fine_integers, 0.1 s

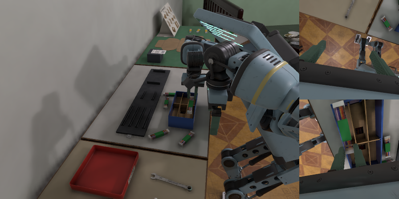R 375 -62 138, 0 -1 -100, 100 -8 0, 22. L 314 357 330, 0 0 -100, 0 -100 0, 110. Base. Camera 392 938 781, 17 -82 -55, -98 -18 -4
37515,-6183,13841,23059,21242,-73,2216,31382,35743,33018,31412,18,5,11000,0,0,0

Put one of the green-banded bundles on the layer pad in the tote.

37471,-6144,10826,23060,21252,-61,2000,31384,35740,33023,31410,18,6,11000,-2,18,0
